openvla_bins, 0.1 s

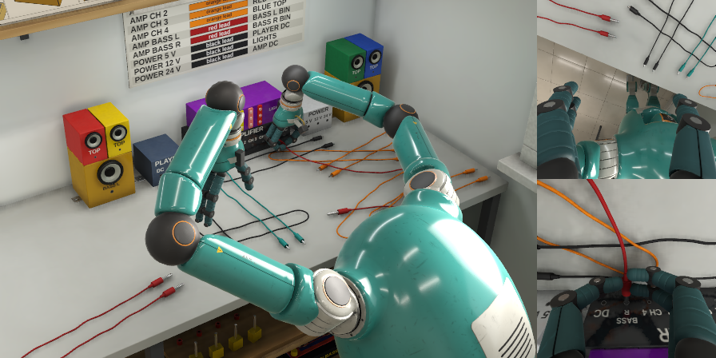R 40 -92 2290, -13 73 67, -81 31 -50, 5, tips 0 -13 129, 12 9 129, -12 11 131. L -85 44 1671, -2 83 56, 59 -44 67, 126, tips 0 75 145, 12 -74 147, -12 -74 147. Base. Camera 1231, 2 -83 -56

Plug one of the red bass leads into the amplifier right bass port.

127 127 130 128 128 128 0 128 128 128 128 128 128 128 128 128 128 128 128 128 128 128 255 128 128 128 128 128 128 128 128 128 128 128 128
